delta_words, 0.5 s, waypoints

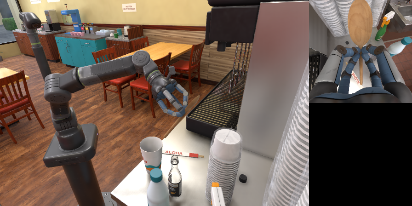R 78 352 561, 56 53 -64, -78 60 -18, 6, tips 0 -11 144, 13 1 145, 3 11 145, -11 -1 145. Camera 633, -3 49 87, 100 6 0

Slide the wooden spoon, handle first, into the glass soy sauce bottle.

R left 27 up 100 near 89 tipnear 22 cw 8 tipright 17 close 6t501507496i486499492m497485492r513501492
